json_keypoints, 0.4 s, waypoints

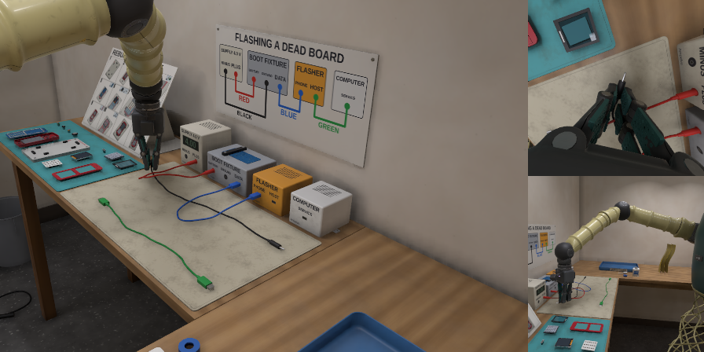R 876 4 854, 1 1 -100, 68 -73 0, 9. Camera 73 -952 1371, 74 53 -41, 59 -80 4
{"arm": {"points": [875.3, 3.3, 974.4, 866.1, 14.7, 854.4, 886.2, -6.7, 854.4]}}

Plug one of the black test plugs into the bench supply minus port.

{"arm": {"points": [876.4, 14.9, 974.8, 874.8, 25.5, 854.8, 878.8, 5.9, 854.7]}}
